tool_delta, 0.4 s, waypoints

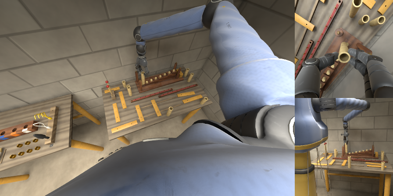R -46 698 715, 1 100 -1, -77 1 64, 25, tips 0 -25 176, 15 21 178, -15 23 178. Base. Head -16 58. Camera 920, 0 85 52, 100 0 0

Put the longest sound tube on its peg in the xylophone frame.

R499517513499499500485t500514495i500490496m500488496 B500500500
